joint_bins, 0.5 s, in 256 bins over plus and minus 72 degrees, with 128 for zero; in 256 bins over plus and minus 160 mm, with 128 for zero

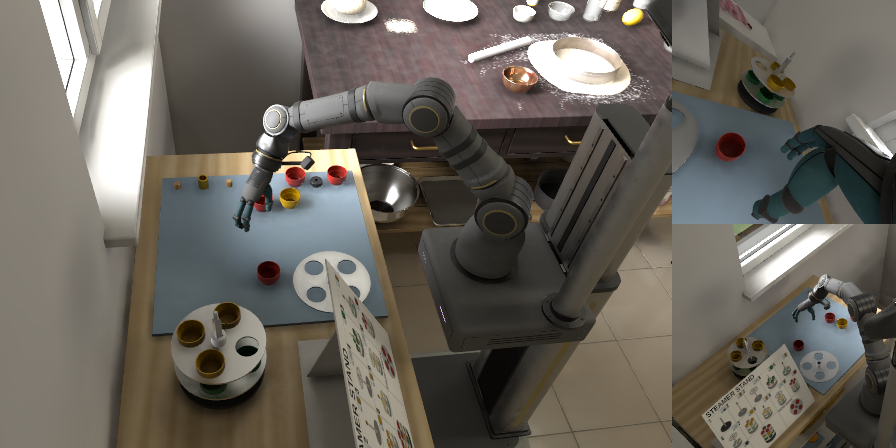R joints 28 39 2 80 41 57 -93, 548 -130 137, -2 1 -100, 70 71 -1, 64, tips 13 1 105, 18 78 105, 3 77 105. Torso joints 561. Base. Camera 588 807 1095, -16 -68 -72, -99 15 8

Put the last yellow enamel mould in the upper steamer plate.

148 147 125 102 122 156 112 203 128 128 128 128 128 128 128 128 128 128 128 128 128
